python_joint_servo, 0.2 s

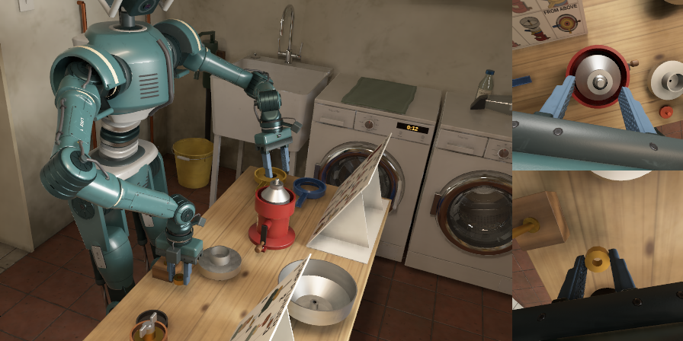R joints 64 59 -109 110 -121 58 -30, 335 -269 54, 0 0 -100, 100 6 0, 31. L joints 58 36 -67 111 -124 89 40, 461 102 231, 26 -12 -96, -44 -90 0, 60. Torso joints 497. Base. Camera 840 -1184 914, -29 84 -46, 93 36 7
right.servo_j([1.121, 1.023, -1.904, 1.928, -2.114, 1.018, -0.521])
right.gripper.move(0.031)
left.servo_j([1.017, 0.622, -1.173, 1.930, -2.165, 1.547, 0.702])
left.gripper.move(0.060)
torso.move(0.497)
base.move(0.000, 0.000, 0.000)

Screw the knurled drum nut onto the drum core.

right.servo_j([1.214, 0.973, -1.917, 1.983, -2.062, 1.099, -0.626])
right.gripper.move(0.020)
left.servo_j([1.025, 0.716, -1.147, 1.990, -2.077, 1.513, 0.525])
